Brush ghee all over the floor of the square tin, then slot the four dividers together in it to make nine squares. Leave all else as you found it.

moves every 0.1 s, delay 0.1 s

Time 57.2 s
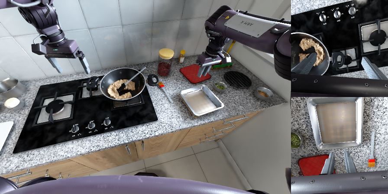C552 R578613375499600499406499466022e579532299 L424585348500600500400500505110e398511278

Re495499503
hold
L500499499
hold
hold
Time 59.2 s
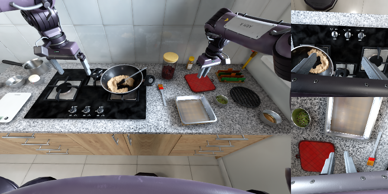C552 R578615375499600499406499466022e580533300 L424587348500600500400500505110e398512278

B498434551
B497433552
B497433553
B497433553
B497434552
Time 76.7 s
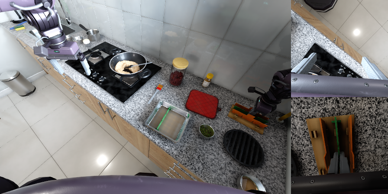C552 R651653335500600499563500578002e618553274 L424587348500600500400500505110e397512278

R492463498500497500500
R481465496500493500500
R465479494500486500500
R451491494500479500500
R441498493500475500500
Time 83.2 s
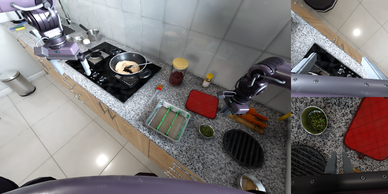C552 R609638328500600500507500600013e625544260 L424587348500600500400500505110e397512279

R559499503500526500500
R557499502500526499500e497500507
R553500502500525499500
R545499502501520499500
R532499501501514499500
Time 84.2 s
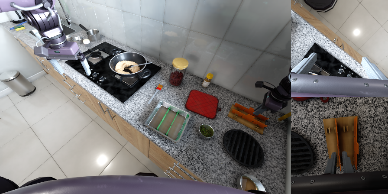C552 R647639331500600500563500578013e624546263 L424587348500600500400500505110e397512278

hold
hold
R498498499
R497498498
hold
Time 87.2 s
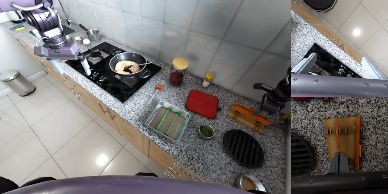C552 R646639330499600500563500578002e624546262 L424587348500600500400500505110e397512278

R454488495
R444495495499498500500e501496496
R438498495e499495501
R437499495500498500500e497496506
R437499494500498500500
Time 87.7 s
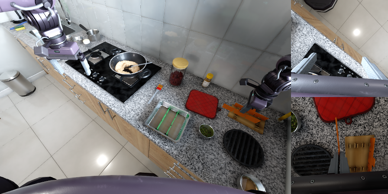C552 R621632328500600500561500579002e626543257 L424587348500600500400500505110e397512279

R438499494500498500500
R438500494500498501500
R438499495500498501500
R438499494e483492529
R438499494500498500500e480494532
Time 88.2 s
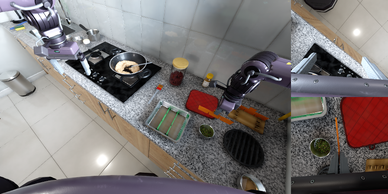C552 R587632326500600500558500582002e623542265 L424587348500600500400500505110e397512279

R438499495e475496535
R437499495500498501500e471489535
R438499495500498501500e466487535
R440499494e463492534
R443500494500499500500
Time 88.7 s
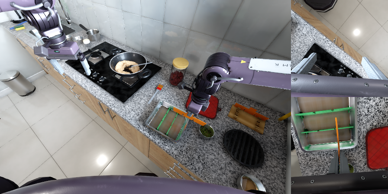C552 R549632323500600500555500584002e604536287 L424587348500600500400500505110e398511278

R451501495500498500500
R465506496
R482512498
R494513499
R500507499
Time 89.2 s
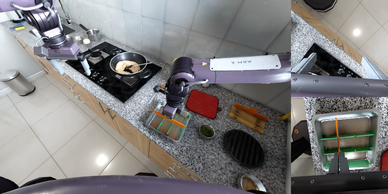C552 R530635321501600499553500585002e593538295 L424587348500600500400500505110e398512278

hold
hold
hold
hold
hold
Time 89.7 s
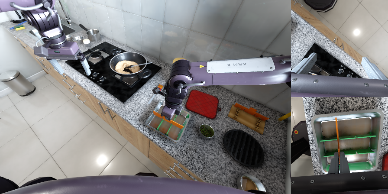C552 R529637321500600500553500585002e592539296 L424587348500600500400500505110e398512278

R503500499
hold
hold
hold
R500506499500499501500
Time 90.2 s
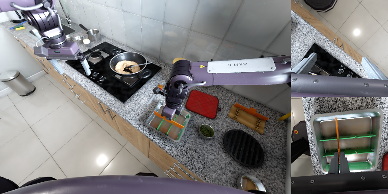C552 R529637321500600500553500585002e592539296 L424587348500600500400500505110e398512278

R500512499500498501500
R501515499
R501514499501499500500
R501514498
R501514499
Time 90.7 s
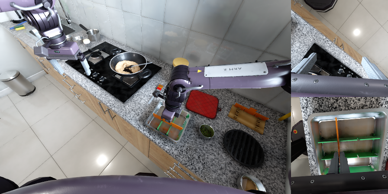C552 R529643321500600500551500586002e592542296 L424587348500600500400500505110e398512278

R500514499
R500512499
R501506498
R501501498
R501500499
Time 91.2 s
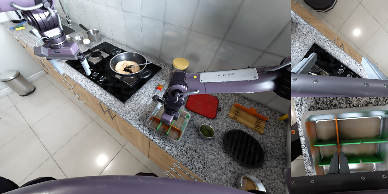C552 R529650321500600500551500586002e591546297 L424587348500600500400500505110e398512278

hold
R501500499500500500511
hold
hold
hold
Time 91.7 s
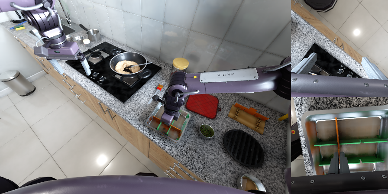C552 R529650321500600500551500586002e591546298 L424587348500600500400500505110e398512278

hold
hold
R501498499
R501490499
R502480499
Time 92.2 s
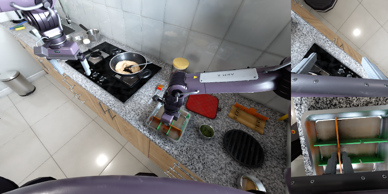C552 R529650321500600500551500586013e591546297 L424587348500600500400500505110e398512278

R507472499e507483494
R516470501500501500500e512481490
R532480504
R548492506500501500500
R558499507500502500500
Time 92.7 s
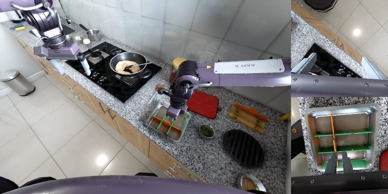C552 R537637322500600500552500586013e598538292 L424587348500600500400500505110e398512278

R562501508500502500500
R562500508500502500500
R561500508500502500500e523501474
R560500508500502500500e518500477
R560500509500502500500e514502481
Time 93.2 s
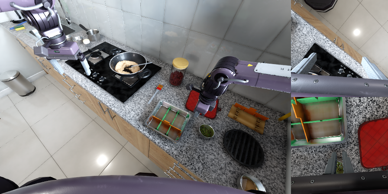C552 R569638327499600500555500584013e615539276 L424587348500600500400500505110e397512278

R561501509500502499500e511503484
R561501508500502499500e508503488
R561500508e505502492
R561500508500502500500e503505496
R561500508e501510501
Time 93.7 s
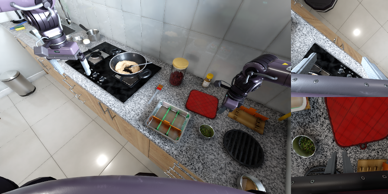C552 R603638333499600500558501582013e622540266 L424587348500600500400500505110e397512278

R560500508500502499500e497508508
R560500508500502499500e493505514
R560500509501502499500e488504521
R556500508501502499500
R551499507
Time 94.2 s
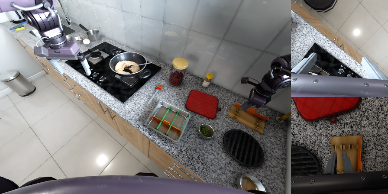C552 R637639338499600499561501579013e620544270 L424587348500600500400500505110e397512278

R539499505500501500500
R525498504
R511498502501501499500
R503498499
hold
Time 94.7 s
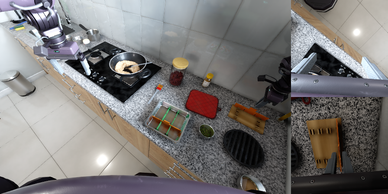C552 R656639341499600500562501578013e611550282 L424586348500600500400500505110e397511278

hold
hold
hold
R497499498
R495498497
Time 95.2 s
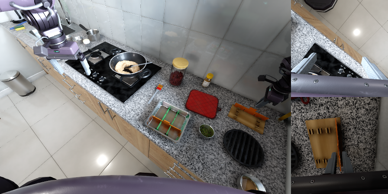C552 R657639341499600500563500578013e611550282 L424586348500600500400500505110e397512278

hold
hold
R498499497
hold
R498500498
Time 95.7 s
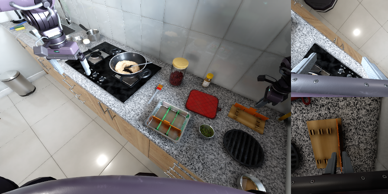C552 R656639341499600500563500578013e612550281 L424586348500600500400500505110e397512278

R499507497500500499500
R499516497
R499521497
R498521498
R498513498
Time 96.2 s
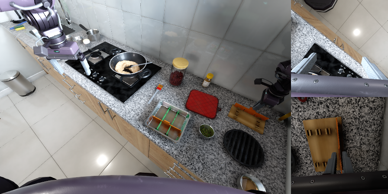C552 R656645341500600500563500578013e612553282 L424586348500600500400500505110e397512278

hold
hold
hold
hold
R498499498499500500487
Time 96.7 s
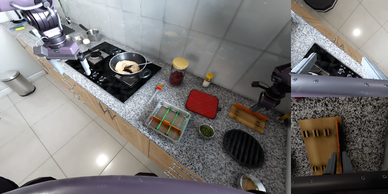C552 R656649341500600500563500578013e611555282 L424586348500600500400500505110e397512278

hold
hold
hold
R498498497
hold
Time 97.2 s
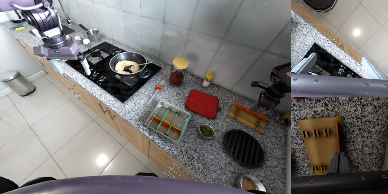C552 R656649341500600499563501578002e610556283 L424586348500600500400500505110e397511278

R498497498
R498489498
R498479498
R495469497
R489462496
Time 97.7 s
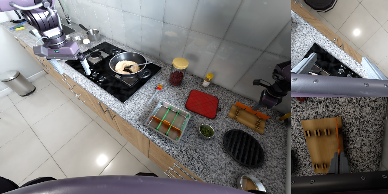C552 R656645341500600499563501578002e611553282 L424586348500600500400500505110e397511278

R474470495
R458483495500499500500
R446493495500498500500
R439497495500498500500
R436499495500498500500
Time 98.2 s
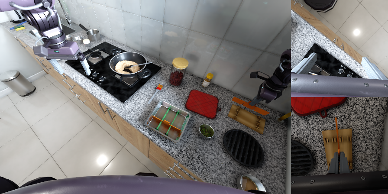C552 R639632340501600500561500579002e619542271 L424586348500600500400500505110e397512278

R436499495500498501500
R436499494500498501500e496496506
R436500494500498501500
R437500494500498500500
R437500494499498500500
